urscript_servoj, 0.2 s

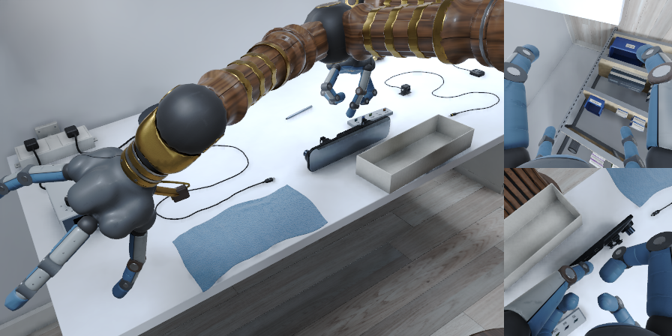R joints 13 67 -73 61 94 -95 39, 711 57 116, -40 35 -84, 91 17 -37, 15, tips 0 0 178, 34 0 132, 0 34 132, -34 0 132. L joints 0 78 91 123 -33 -75 -78, 451 835 281, 41 65 -64, -47 -46 -76, 195, tips 0 110 179, 110 0 179, 0 -110 179, -110 0 179. Torso joints 300. Camera -112 824 712, 72 -39 -57, -53 -85 -8
servoj([0.2349, 1.1623, -1.2710, 1.0601, 1.6332, -1.6582, 0.6827]) # right
rq_move(236) # right
set_thumb([0.000, 0.000, 0.178]) # right
set_index([0.034, 0.000, 0.132]) # right
set_middle([0.000, 0.034, 0.132]) # right
set_ring([-0.034, 0.000, 0.132]) # right
servoj([0.0003, 1.3621, 1.5932, 2.1456, -0.5781, -1.3056, -1.3584]) # left
rq_move(0) # left
set_thumb([0.000, 0.110, 0.179]) # left
set_index([0.110, 0.000, 0.179]) # left
set_middle([0.000, -0.110, 0.179]) # left
set_ring([-0.110, 0.000, 0.179]) # left
set_torso([0.300])

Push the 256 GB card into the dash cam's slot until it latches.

servoj([0.2310, 1.1457, -1.2756, 1.0733, 1.6218, -1.6442, 0.6940]) # right
rq_move(235) # right
set_index([0.034, 0.000, 0.133]) # right
set_middle([0.000, 0.035, 0.132]) # right
set_ring([-0.034, 0.000, 0.133]) # right
